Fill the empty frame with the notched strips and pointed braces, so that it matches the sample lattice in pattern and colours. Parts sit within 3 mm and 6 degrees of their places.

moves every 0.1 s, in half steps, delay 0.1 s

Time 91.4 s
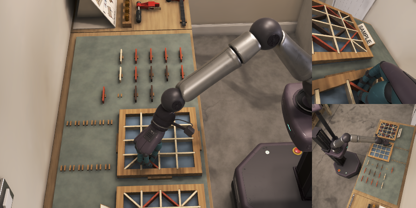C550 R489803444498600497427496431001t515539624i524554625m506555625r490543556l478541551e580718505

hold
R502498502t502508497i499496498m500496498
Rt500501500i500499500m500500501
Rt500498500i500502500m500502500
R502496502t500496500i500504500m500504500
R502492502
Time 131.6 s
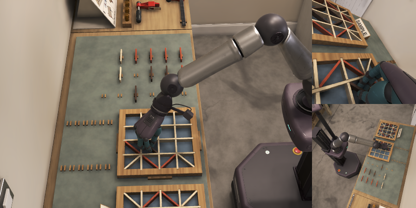C550 R489803459497600497429496430001t515539625i524554626m506555625r490543556l478542551e584715505

Rt502514495i499492497m500494497
R502498502t501505498i500497499m500498499
Rt500499500i500501500m500501500
Rt500497500i499503500m500503500
R502492502t500495500i499505500m500505500
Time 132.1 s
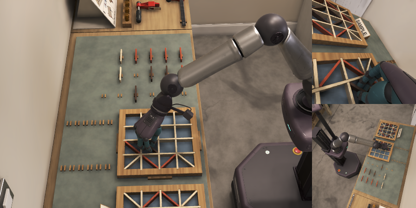C550 R489803459497600497429496430005t515537625i524556626m506556625r490543556l478542551e584715505

R502486502t500495500i499507500m500507500r500498504l500500503
R502474500i500504499m500507500l500499503
R502466502t500499499m500501500r500498507l501498506
R498460520500506500500r500500504l500499504
R492462541500514500500t500501500r500500504l500500503
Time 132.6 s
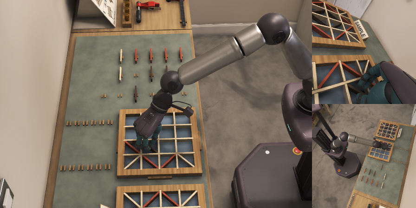C550 R489798460497600497428496430014t515533624i523561625m506562625r490541562l478540556e586713505

R486472571500524500500r500500502l500500502
R480482594500532500500r500500502
R476490613500538500500r500500502
R474494623500542500500l501500501
R473498629500544500500r500499501
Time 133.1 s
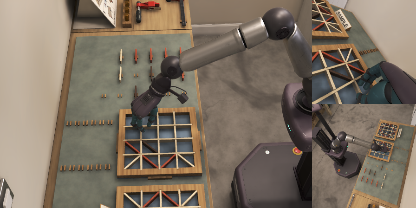C550 R484794480497600498414496450013t515533625i524561625m506561625r490541565l478540559e589711508

R473498629500544498500r500499501
R473498629500544498500l500499501
R473498629500542500500
R474500623502540500500e484512499
R476502613502538500500
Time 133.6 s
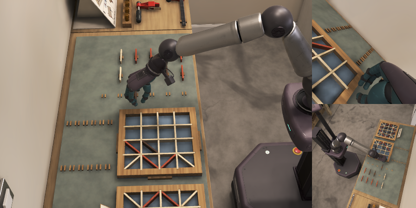C550 R478794509497600499402497480013t515533625i524561625m506561625r490540566l479539560e588711510

R480506590502532500500
R487506569500524500500
R494506542
R498502520500506500500
hold
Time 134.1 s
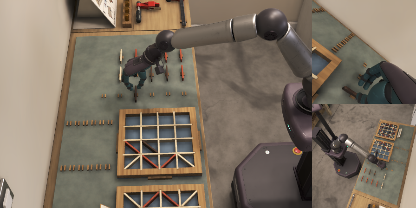C550 R475796523497600499400497497013t515533625i524561625m506561625r490540566l479539560e585714511

hold
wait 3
R502500498
hold
hold
hold
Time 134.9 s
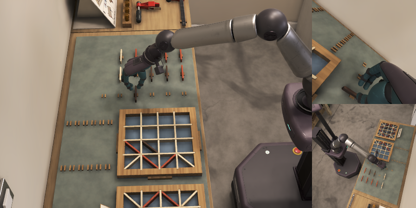C550 R474796522497600500400497497013t515533625i524561625m506561625r490540566l479539560e585714510

R504512501
R504524501
R504536501
R502536500
R502532500
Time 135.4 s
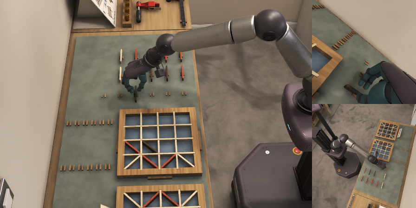C550 R475801522497600500400497497013t515533625i524561625m506561625r490540566l479539560e583715511

R502524500t500506499i500496500m501495500
R502514500
Rt500505500i500496500m500495500
R502502500t500503500i500496500m500495500
Rt500498500i500496500m500499500
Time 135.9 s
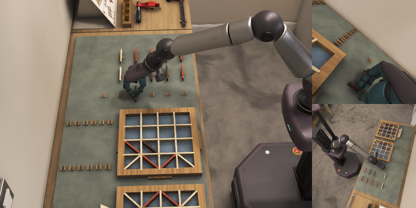C550 R475805522497600500400497497004t515537625i524557625m506556626r490540566l479539560e582716511

Ri500495500
R502498500t500507498i499498499m500497498r500500499l500500499
R502492500t501516495i499497498m499494497r500500497l501500498
R502484500t502520493i498495497m499492496l501500497
R502472500i499493497m499491496r500500497
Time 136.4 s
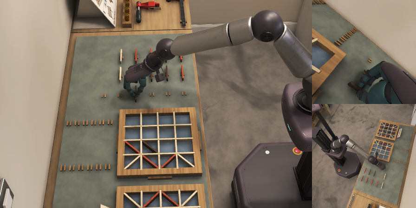C550 R475804522497600500400497497001t515539624i524556625m506555625r490540564l479539558e583716511

R502462498t502516494i498492497r500500497l501500497
R509456483502506500500r500500497
R519458463502514500500r500500497l501501498
R534468429504524499500r500500497l500500498
R547480405504534499500
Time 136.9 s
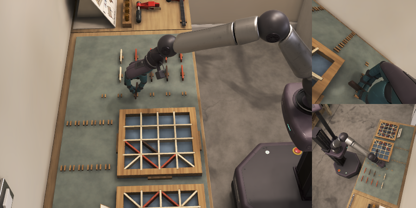C550 R477796517497600501400497504001t515540624i523556625m506555625r490540560l479539554e588712504

R555490386506540499500r500501497l500500498
R558494379506544499500
R559496377506546499500e559526346
R561498377507546497500r499501499l500501499
R561498375507546497500
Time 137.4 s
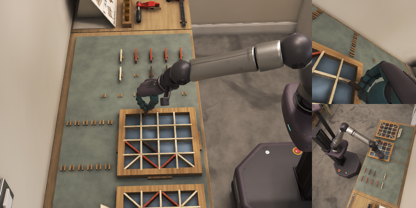C550 R489795491499600506407497536001t515540624i523556625m506555625r490541557l479540552e600714472

R561498377507546497500
R558502381506546499500t501515495r500501499l500501499
R555506386506542499500
R545512407506534499500
R534516431505526497500
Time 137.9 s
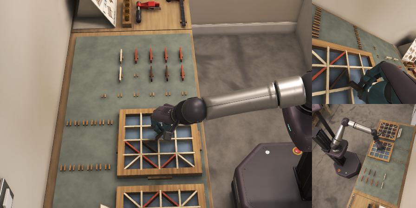C550 R502795465502599510423495564001t515539624i523556625m506555625r490542556l478541551e610725451

R519512463
R509506485
R504500499500502500500
hold
hold
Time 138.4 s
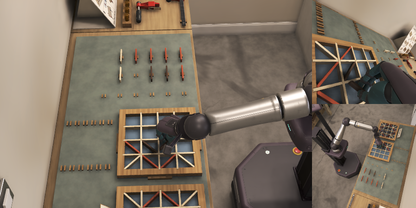C550 R504797460504599511428495569001t515539624i523556625m506555625r490542556l478541551e610729448

R502500502500498500500
R502504502498494498500
R500508500499488496500
R500510500499488496500
R500510500
R498508500496496501500
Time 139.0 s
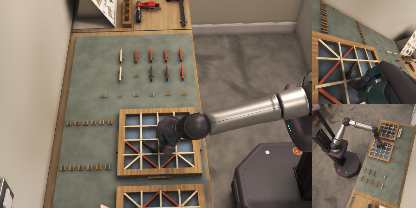C550 R504799460506599511424497565001t515539624i523556625m506555625r490542556l478541551e610728449

R496504499493500507500
R498502500490500508500
R504500499490500510500
R506500499492500509500
R506500499493500507500
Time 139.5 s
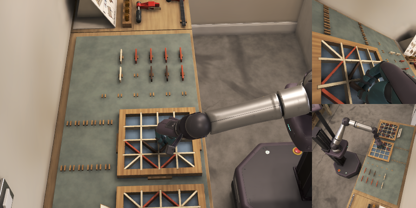C550 R503800459501600505423497564001t515539624i523556625m506555625r490542556l478541551e612726449

R504504501
R501506504
R501510504500500502500
R503512505
R503512505
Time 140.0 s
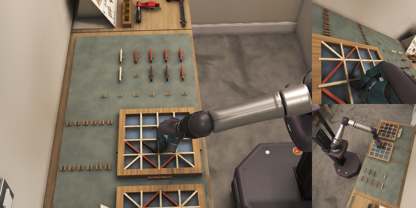C550 R503802459498600503423497564001t515539624i523556625m506555625r490542556l478541551e613726449

R503512505
R502508502
hold
Rt500515494i499492497m499491495r500501500l500501500
hold
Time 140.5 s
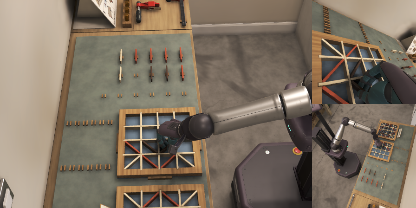C550 R504804459498600503424496564001t515539624i523556625m506555625r490543556l478542551e612727449

hold
Rt500510496i499495498m500494497
R504498503t500502500i500499500m500499500
Rt500499500i500502500m500502500
Rt500497500i500504500m500504500
R502494502t500496500i500504500m500504500
R502486502t500497500
R502474502i500501500m500503500
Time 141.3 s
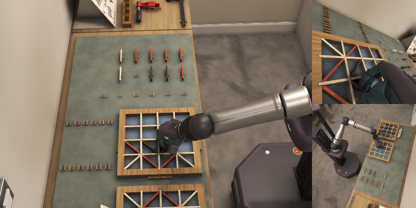C550 R504803459498600503424496564009t515535624i523560625m506558625r490543556l478542551e613726449

R501464504t500499500r500498503l500499501
R504462521500496500500t500499500r500497504l501498505
R510464543500490500500r500498506l501497505
R516472576498482500500l501498505e518452542
R519478602498476500500l500500503e519440559
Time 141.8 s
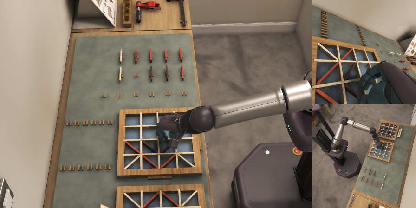C550 R504796464498600503421496562012t515534624i523560625m506560625r490540561l479539556e615720454

R523486623500474500500r500500502l500500503e514434576
R525494631500472500500r500500502e509432591
R527498634500470500500r500500502
R527498636500468502500r500500502
R527498636500468502500
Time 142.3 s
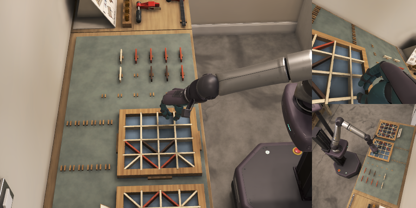C550 R509795490498600502410497544012t515534624i523560625m506560625r490540565l478539559e617705474

R527498636500470500500
R525498633500470500500
R525498631500470500500e501474608
R524498629500470502500e501484590
R525498625500472502500e497492577
